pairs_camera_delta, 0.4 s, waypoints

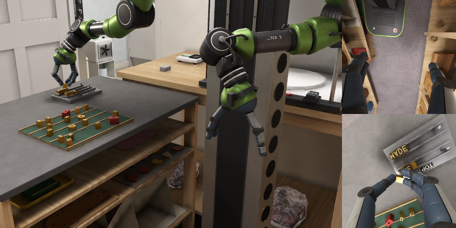R -449 -136 1592, -15 85 50, 85 -15 50, 11, tips 0 -15 145, 12 11 146, -12 15 147. L 160 67 931, -1 93 36, 73 25 -63, 126, tips 0 75 145, 12 -74 147, -12 -74 147. Base. Camera 533, 0 -93 -36

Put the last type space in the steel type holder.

R: position x=-3 y=-25 z=+71 rotation rx=+0.9 ry=+38.4 rz=+18.8 grip=-11 thumb thumb_x=+0 thumb_y=+4 thumb_z=-2 index index_x=+0 index_y=+0 index_z=+0 middle middle_x=+0 middle_y=-5 middle_z=-2 | L: position x=+0 y=+0 z=+0
